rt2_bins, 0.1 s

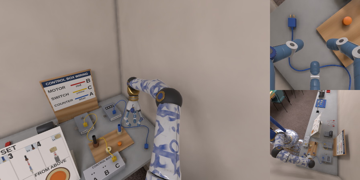R 480 -201 912, -35 20 -91, 88 40 -25, 45, tips 0 -30 146, 27 15 146, -26 15 147. Base. Head -33 35. Camera 14 102 1548, 69 -45 -57, -55 -83 0

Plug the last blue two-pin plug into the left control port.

0 119 127 125 123 139 112 175 128 128 128 128 128 128 128 128 128 128 128 128 128 128
